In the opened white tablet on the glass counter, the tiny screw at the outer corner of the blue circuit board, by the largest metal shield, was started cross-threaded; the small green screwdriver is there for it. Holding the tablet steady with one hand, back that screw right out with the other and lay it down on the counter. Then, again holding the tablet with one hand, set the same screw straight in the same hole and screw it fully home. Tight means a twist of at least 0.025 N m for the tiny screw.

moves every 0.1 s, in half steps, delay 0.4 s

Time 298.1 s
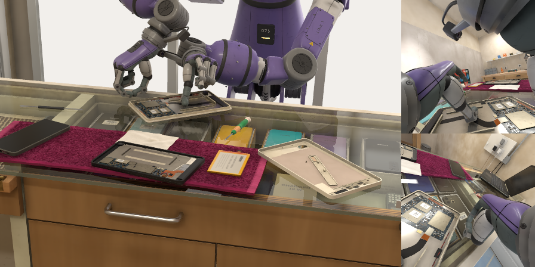C523 R461635615497600493408494461000t518540607i519553608m506545564r490542557e442564685 L498625597489557419458571556050t513498620i515411624m506456574r490460566e565630664

R506504500526528506500
R506504498526528506500
R504504498520524506500
R502504500516518504500
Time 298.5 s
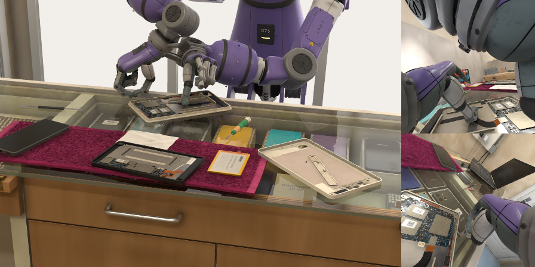C523 R462635616492599508402494483000t518540607i519553608m506545564r490542557e451565676 L498625597489557419458571556050t513498620i515411624m506456574r490460566e565630664

R500502500
R500502500502502502500
hold
hold
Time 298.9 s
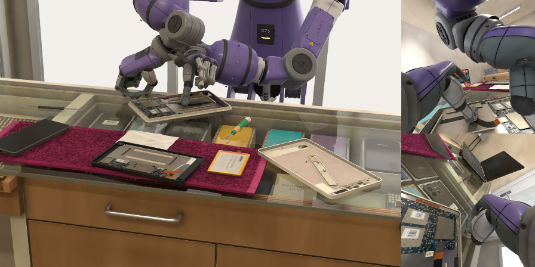C523 R463636616492596527400491501000t518540607i519553608m506545564r490542557e461568667 L498625597489557419458571556050t513498620i515411624m506456574r490460566e565630664

hold
R498502498
R498504498
hold
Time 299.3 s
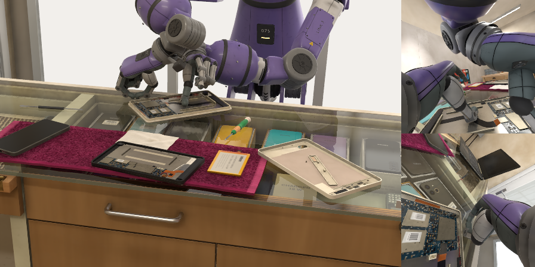C523 R463636617492595531401490505000t518540607i519553608m506545564r490542557e463569666 L498625597489557419458571556050t513498620i515411624m506456574r490460566e565630664

R500504500
R500504500
Re504494498
hold
hold
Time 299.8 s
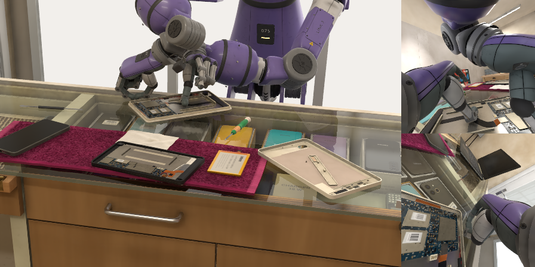C523 R463637617491595531401490505000t518540607i519553608m506545564r490542557e463570666 L498625597489557419458571556050t513498620i515411624m506456574r490460566e565630664

hold
hold
hold
R500504498502500494500
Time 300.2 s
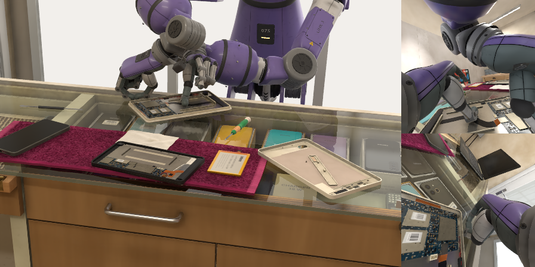C523 R463637617491595531401489505000t518540607i519553608m506545564r490542557e463569666 L498625597489557419458571556050t513498620i515411624m506456574r490460566e565630664

R500504498502500490500
hold
R498504500
hold
hold
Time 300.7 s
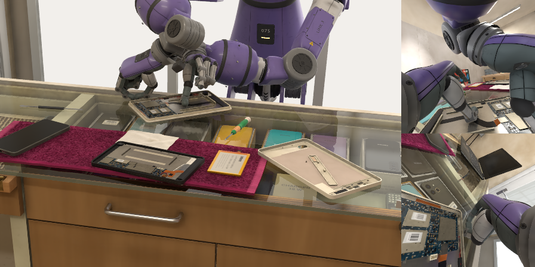C523 R463637617494595531400492505000t518540607i519553608m506545564r490542557e463569666 L498625597489557419458571556050t513498620i515411624m506456574r490460566e565630664

hold
R500502500500500502500
R500502500500500504500
hold
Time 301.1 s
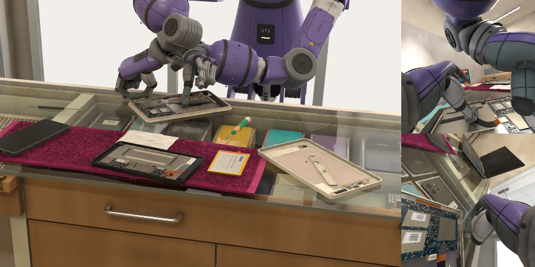C523 R463637617495595531400494505000t518540607i519553608m506545564r490542557e462569666 L498625597489557419458571556050t513498620i515411624m506456574r490460566e565630664

hold
hold
Rt500502498i500498499
Rt500501500i500499500
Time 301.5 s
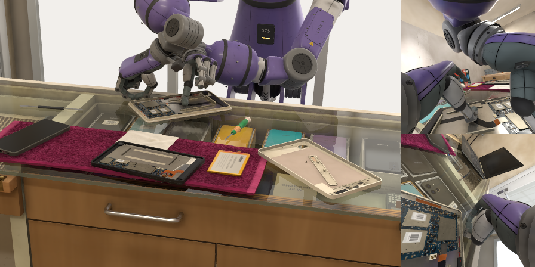C523 R463637617494595531400492505000t518540607i519553608m506545564r490542557e463569666 L498625597489557419458571556050t513498620i515411624m506456574r490460566e565630664

Rt500499500i500501500
Rt500498500i500502500
Ri500503500
Rt500498500
hold
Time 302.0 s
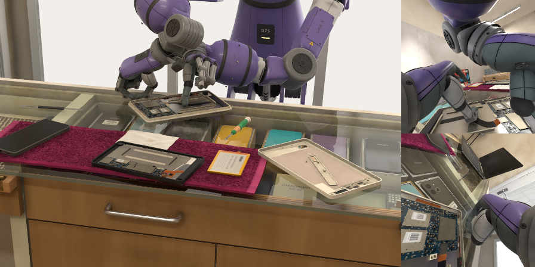C523 R463637617494595531400492505000t518540606i519553608m506545564r490542557e463569666 L498625597489557419458571556050t513498620i515411624m506456574r490460566e565630664

hold
hold
Ri499501501
Rt500499501
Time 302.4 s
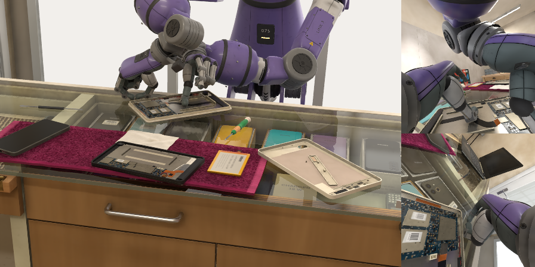C523 R463637617494595531400492505000t518538606i519555608m506545564r490542557e463569666 L498625597489557419458571556050t513498620i515411624m506456574r490460566e565630664

hold
Rt500499500
hold
hold
hold
Rt500501500
Ri500501500
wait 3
R502500500
hold
R502502500
Ri500499500
hold
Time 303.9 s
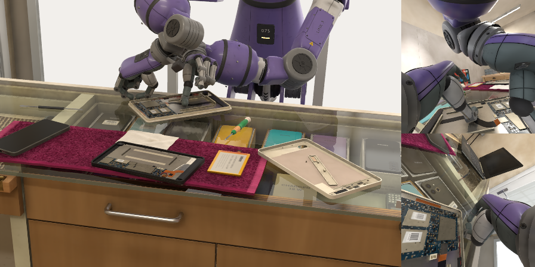C523 R463637617494595531400492505000t518538606i519556608m506545564r490542557e463569666 L498625597489557419458571556050t513498620i515411624m506456574r490460566e565630664

hold
Rt500504500i501495500m500499510r500498509
hold
Rt500504500
Rt500500499i500499499
Rt500503498i500497498m500500499r500501498
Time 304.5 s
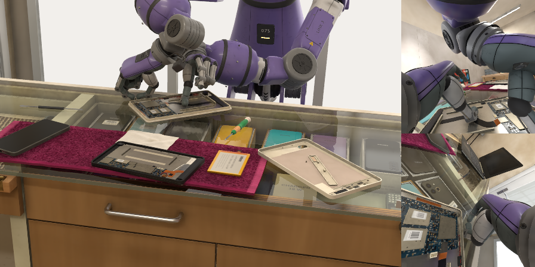C523 R463637617494595531400492505000t518538606i519556608m506545564r490542557e463569666 L498625597489557419458571556050t513498620i515411624m506456574r490460566e565630664

Rt500503497m500500497r500500497
Rt501504498i501496498
Rt501503499i501498499m500500497r500500497
Rt500502499i500498499m500500497r500500497
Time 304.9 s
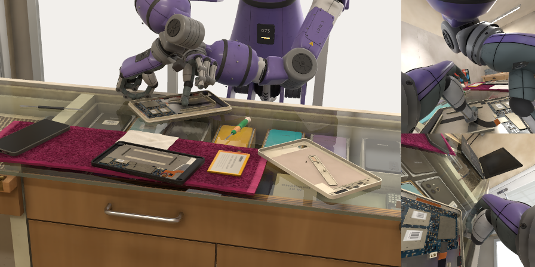C523 R463637617494595531400492505000t518540607i519553608m506543574r490540566e463569666 L498625597489557419458571556050t513498620i515411624m506456574r490460566e565630664

Rt500502499m500500497r500501498
Rr500501498
Rr500501499
hold
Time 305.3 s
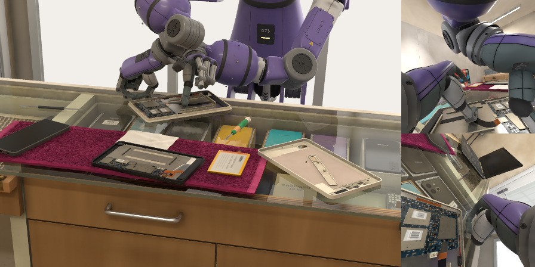C523 R463637617494595531400492505000t518540606i520553608m506544571r490540563e463569666 L498625597489557419458571556050t513498620i515411624m506456574r490460566e565630664

hold
hold
hold
hold
hold
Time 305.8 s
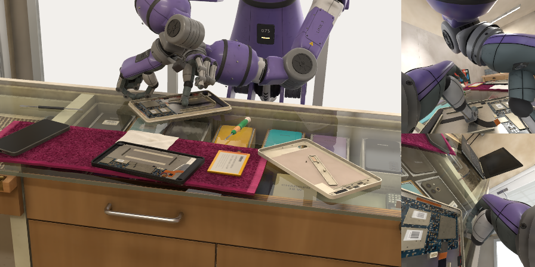C523 R463637617494595531400492505000t517540606i519553608m507544568r490541560e463569666 L498625597489557419458571556050t513498620i515411624m506456574r490460566e565630664

hold
R498500500
R498498500
hold
R500498498
R500496498
Ri500498499
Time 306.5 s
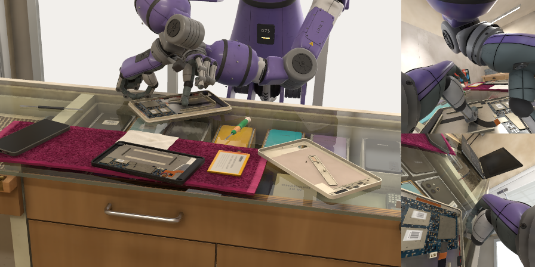C523 R463637617494595531400492505000t517540606i519553608m507544568r490541560e463569666 L498625597489557419458571556050t513498620i515411624m506456574r490460566e565630664

R500498500t500502499m500500499
Rt501503499i501497499r500500499
Rt501503498m500501498
R498500498t500502499i500498499r500501498
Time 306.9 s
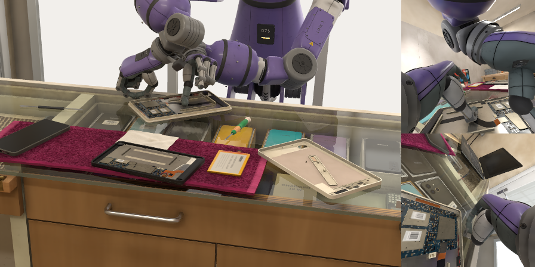C523 R463636617494595531400492505000t517540606i519552607m507544568r490541560e463568666 L498625597489557419458571556050t513498620i515411624m506456574r490460566e565630664

Rt500502499r500501500
Rm500500501r500500501
hold
hold
R502500500492496502500i500499499m500499501r500500501
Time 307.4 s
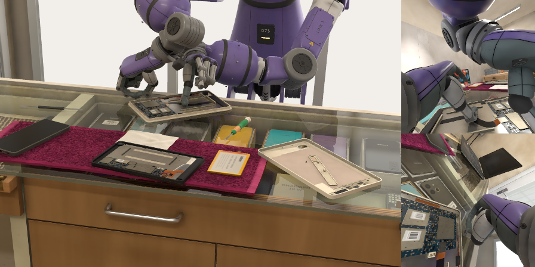C523 R463636617494595531400492505000t518540606i520552608m507544566r490542559e463568666 L498625597489557419458571556050t513498620i515411624m506456574r490460566e565630664

R502500500484494504500t500500499i500501500m500500502r500499503
R500500502478496502500t500498500i500504500r500499505
R500502502478498498500t500497500m500500502r500499505
R500502500486500498500m500500502
Rm500500502
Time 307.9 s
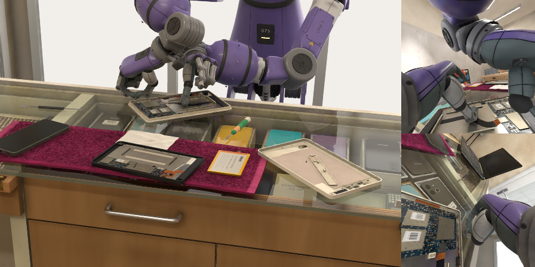C523 R463636617493595529400491504000t517540606i519552608m507544567r490542560e462568666 L498625597489557419458571556050t513498620i515411624m506456574r490460566e565630664

R500502498m500500505 Lt495510499
hold
Lt495510498
R500502500
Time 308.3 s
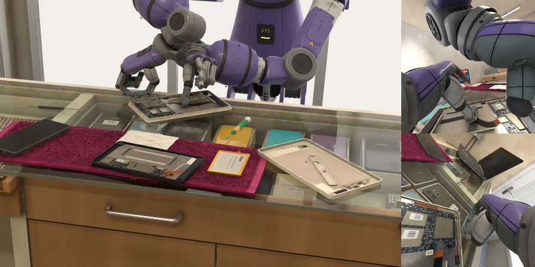C523 R463636617492598516400491503000t517538606i519556608m507544570r490540565e457566670 L497625597489557419458571556050t513498620i515411624m506456574r490460566e566630664

Lt495507498
R500502500 Lt496507498
R498504500
Lt495507499
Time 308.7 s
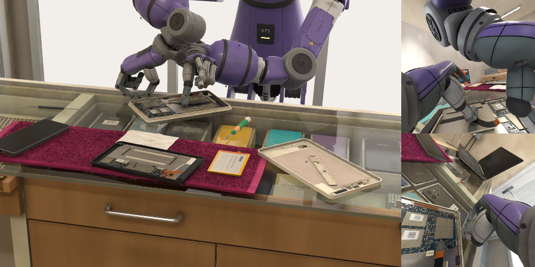C523 R463636616492598515400491503000t517537606i519556608m507544575r490540566e457567670 L497625597489557419458571556049t513498620i515411624m506456574r490460566e565630664

R500504498 Lt495508499
R500504498
Lt495511499
R500504500 Lt496508499
Lt496511498
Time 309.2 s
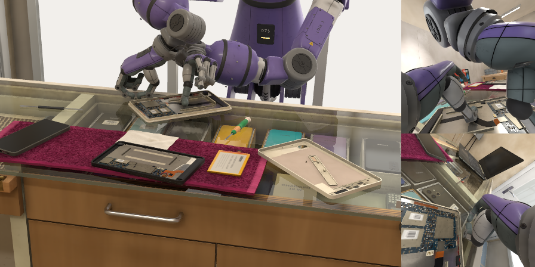C523 R463637617492598516400491503000t517537606i519556608m507544575r490540566e457567670 L497625597489557419458571556049t513497619i515411624m506456574r490460566e565630664

Lt496508498
Rt500500501 Lt496511498
hold
Ri499500501 Lt496510499
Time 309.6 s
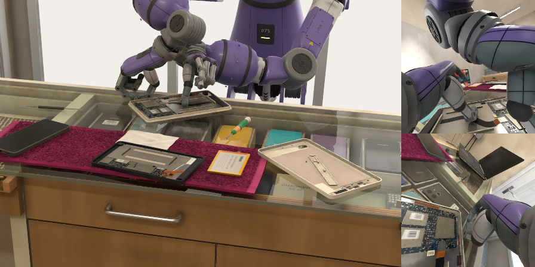C523 R463637617492598516400491503000t517537606i519556608m507544575r490540566e457567670 L497625597488557419458571556049t513498620i515411624m506456574r490460566e565630664

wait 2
Rt500504500i501495500
Lt496507498
Rt500504500
Rt500501499i500499499
Rt500503497i500497497m500500497r500500498
Rr500500497 Lt495509499
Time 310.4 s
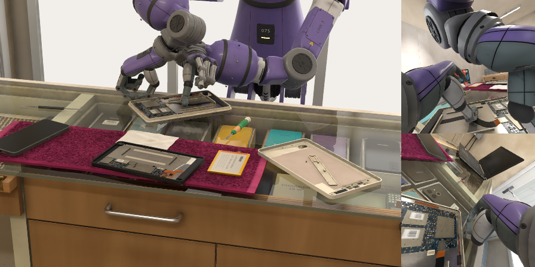C523 R463637617492598515400491503000t517539606i519554608m507544575r490540566e457567670 L497625597489557419458571556050t513498620i515411624m506456574r490460566e565630664

Rt501504498i501496498m500500497 Lt495508499
Rm500500497r500500497
Rm500500497r500500497 Lt495509499
Lt496509499
